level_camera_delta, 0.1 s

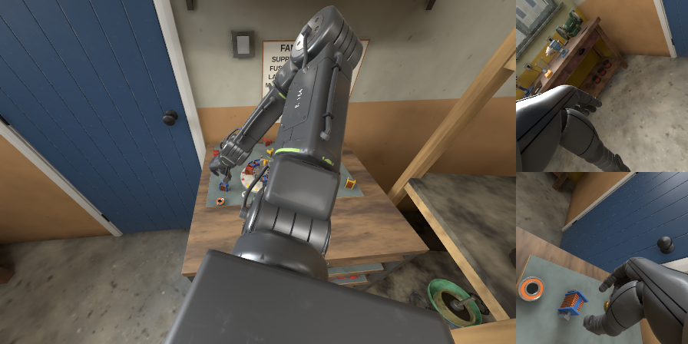R -130 467 476, 12 97 23, -90 0 44, 24, tips 13 14 104, 13 65 105, 5 37 62, -8 34 56, -18 33 50. L -505 340 -221, 0 100 0, 97 0 -26, 81, tips 13 10 103, 18 -89 104, 3 -90 105, -11 -90 102, -24 -88 86. Base. Head -75 43. Camera 1406, 0 68 73, 100 0 0

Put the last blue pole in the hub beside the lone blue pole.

R499505500500499501501t500500500i500500500m500500500r500500500l500500500 L500500500500500500500 B500500500 E500500
